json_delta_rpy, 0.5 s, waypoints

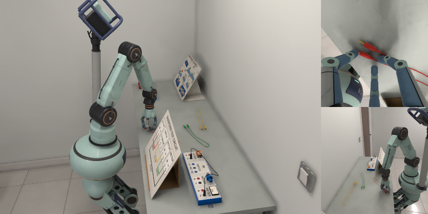R 239 199 22, -8 -9 -99, 65 -76 1, 41, tips 0 -51 147, 15 9 147, -15 9 147. Base. Camera 150 -1453 1054, 9 88 -47, 99 -13 -4

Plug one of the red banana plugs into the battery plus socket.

{"arm": {"position": {"x": -0.6, "y": -0.3, "z": -6.4}, "thumb": {"thumb_x": 0.0, "thumb_y": -0.1, "thumb_z": -0.3}, "index": {"index_x": 0.2, "index_y": 0.2, "index_z": 0.3}, "middle": {"middle_x": 0.2, "middle_y": 0.3, "middle_z": 0.0}}, "base": {"forward": 0.3, "left": 0.7, "turn_left": 0.0}}
